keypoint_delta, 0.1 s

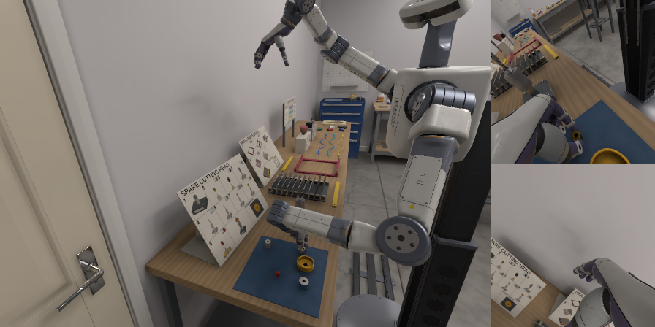R 101 -18 976, 0 100 0, -93 0 37, 96, tips 15 -12 123, 21 106 124, 4 106 125, -13 107 122, -28 104 102. L 180 607 678, 15 98 -9, -54 0 -84, 5, tips 15 -32 125, 16 -59 126, 6 -44 74, -10 -41 66, -21 -40 59. Camera 630, -2 37 93, 100 5 0

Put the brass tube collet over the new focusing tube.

R500500500 L500494500502500504497500496t501491497i501509497m500500498r500500498l500500497
